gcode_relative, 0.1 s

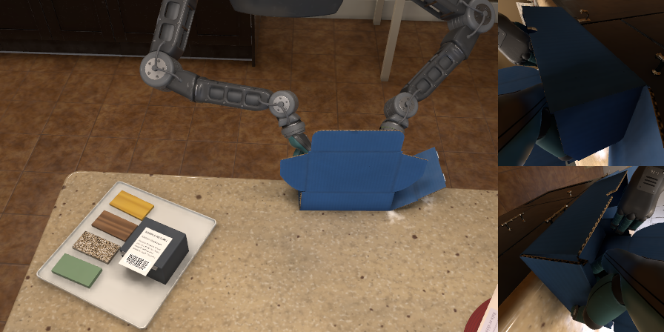R 494 66 39, 67 -23 -70, 13 97 -20, 15, tips 15 36 123, 23 68 125, 6 64 124, -10 43 55. L 493 285 48, 83 30 -47, -28 95 12, 0, tips 11 -39 124, 23 -52 124, 6 -50 125, -10 -43 56. Base. Camera 1453 26 1150, -67 -7 -74, -8 100 -2

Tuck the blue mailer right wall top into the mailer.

T1 G91 G1 X0.0 Y0.0 Z0.0 A-0.3 B-0.1 C-0.3 S0.3
